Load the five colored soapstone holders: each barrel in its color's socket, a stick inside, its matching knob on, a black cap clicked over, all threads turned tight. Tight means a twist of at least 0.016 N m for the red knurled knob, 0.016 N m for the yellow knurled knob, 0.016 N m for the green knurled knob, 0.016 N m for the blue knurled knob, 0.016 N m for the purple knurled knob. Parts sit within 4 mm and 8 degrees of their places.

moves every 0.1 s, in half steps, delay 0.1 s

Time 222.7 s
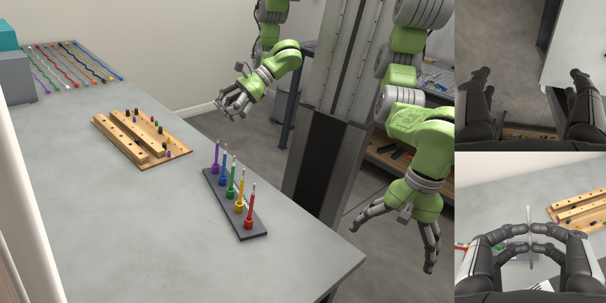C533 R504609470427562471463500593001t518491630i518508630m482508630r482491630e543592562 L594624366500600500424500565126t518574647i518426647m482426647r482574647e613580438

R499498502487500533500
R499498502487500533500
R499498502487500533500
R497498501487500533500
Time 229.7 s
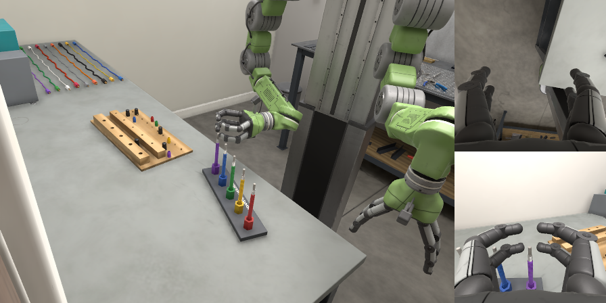C533 R501620470407500463463500593020t518482630i518518630m482518631r482482631e534598562 L594624366500600500424500565126t518574647i518426647m482426647r482574647e613580438

R503444502501502498500
R502454501502504497500
R502470501504506491500
R504486501505508482500
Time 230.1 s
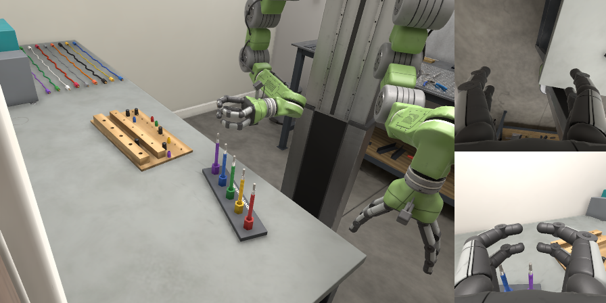C533 R502610470407502464464500593020t518482630i518518630m482518631r482482631e534596563 L594624366500600500424500565126t518574647i518426647m482426647r482574647e613580438

R504492501507512476500
R504492501509516472500
R504492501509518470500
R506492499507516468500
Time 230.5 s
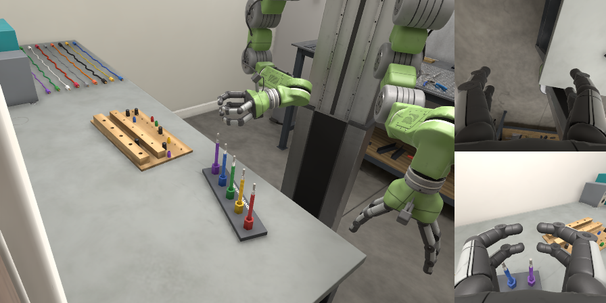C533 R502608470406523475474500597020t518482630i518518630m482518631r482482631e536596559 L594624366500600500424500565126t518574647i518426647m482426647r482574647e613580438

R506494499507516468500
R504494501506516470500
R503492499504516469500
R503492499503516468500
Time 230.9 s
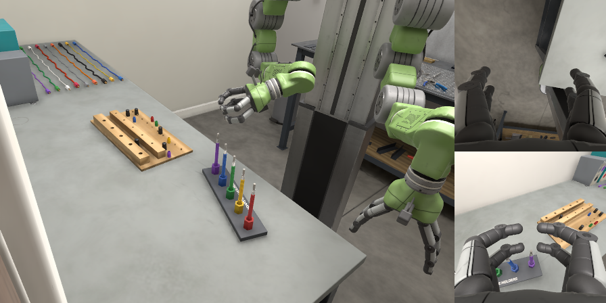C533 R503608470412546487486500599020t518482630i518518630m482518631r482482631e540597552 L594624366500600500424500565126t518574647i518426647m482426647r482574647e613580438

R503492499503518468500
R503492499503518468500
R501492498501516467500
R501492498500516468500
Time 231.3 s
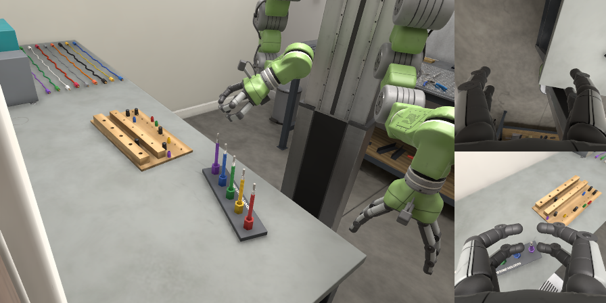C533 R504607469425566499499500600020t518482630i518518630m482518631r482482631e545595542 L594624366500600500424500565126t518574647i518426647m482426647r482574647e613580438

R501492498499516470500
R500492500498514472500
R499494502498512474500
R499494502497510479500
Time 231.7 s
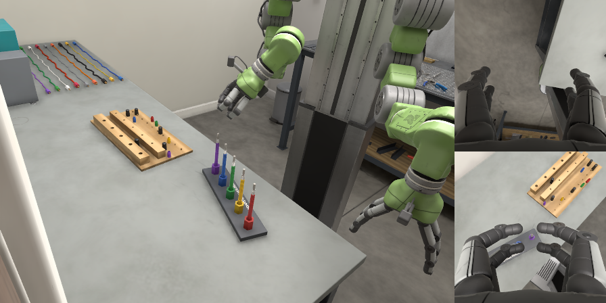C533 R505606469442581506510500600020t518482630i518518630m482518631r482482631e546590534 L594624366500600500424500565126t518574647i518426647m482426647r482574647e613580438

R500496500497506486500
R502498501497504493500
R501498503499502497500
Re502484508
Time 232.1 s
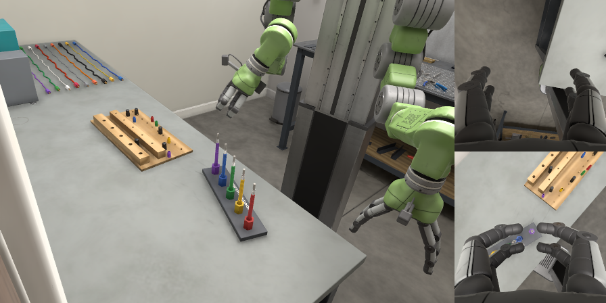C533 R505605468450586507514500599020t518482630i518518630m482518631r482482631e546586532 L594624366500600500424500565126t518574647i518426647m482426647r482574647e613580438

Re501486506 Le500502500
hold
hold
hold
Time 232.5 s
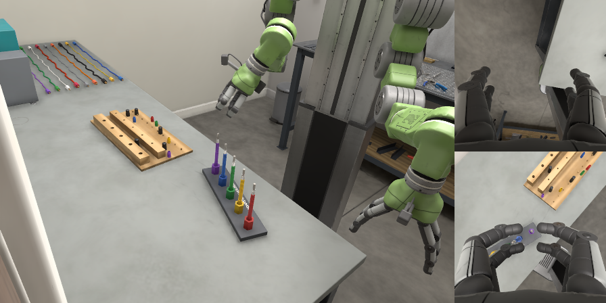C533 R505605469450587507514500599020t518482630i518518630m482518631r482482631e546584533 L594624366500600500424500565126t518574647i518426647m482426647r482574647e613580438

hold
Rt501494506i500507506m500507506r500493506
Rt501477515i500524515m500524515r500476515
Rt500458517i500543517m500543517r500457517
Rt500455510i500548509m500548509r500452509
Ri500534502
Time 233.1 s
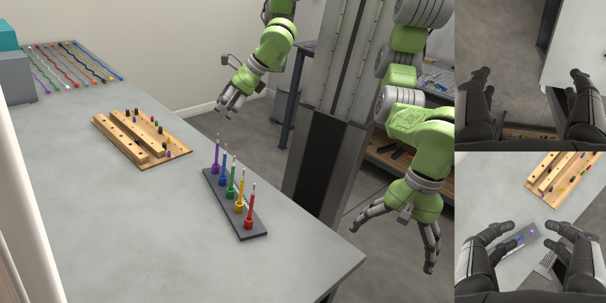C533 R505605468450586507514500599063t519460645i518539645m482539645r482461645e546584533 L594624366500600500424500565126t518574647i518426647m482426647r482574647e613580438

Rt500483498i500518498m500517498r500482498
Rm500506499r500494499
hold
R499500504500502500500t500504500i500497500m500497500r500503500
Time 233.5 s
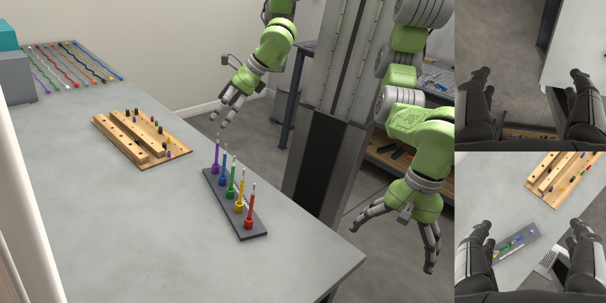C533 R505605468450586507514500599126t518427647i518574647m482573647r482426647e546584533 L594624366500600500424500565126t518574647i518426647m482426647r482574647e613580438

R490504508499510502500t500513500i500491500m500491500r500508500
R478510511501520503500t500513500i500488500m500488500r500511500
R458520519501538506500t500510500i500489500m500489500r500511500
R439530529502554508500t500506500i500489500m500489500r500510500
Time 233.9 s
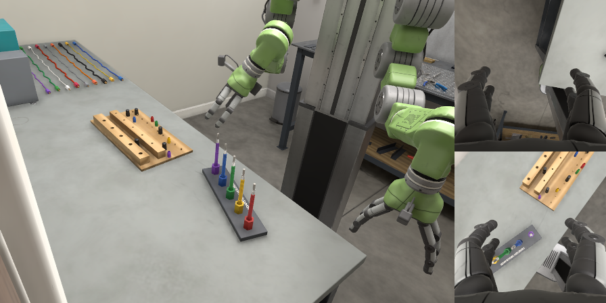C533 R501607470450586513526500597109t518439647i518564647m482563647r482436647e546584532 L594624366500600500424500565126t518574647i518426647m482426647r482574647e613580438

R426536537503566507500i500489500m500489500r500510500
R419538544502574504500t500504500i500489500m500489500r500510500
R418536548499576502500t500505500i500489500m500489500r500510500
R421536552496574499500t500507500i500489500m500489500r500511500
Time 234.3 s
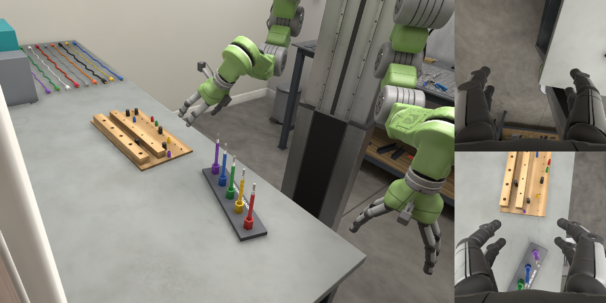C533 R485615479461584539570500571090t518445647i518551647m482551647r482447647e543583523 L594624366500600500424500565126t518574647i518426647m482426647r482574647e613580438

R423534556492574497500t500508500i500489500m500489500r500511500
R426534558489572498500t500508500i500489500m500489500r500511500
R431532562487570498500t500508500i500488500m500488500r500511500
R435530562482568498500t500508500i500488500m500488500r500512500
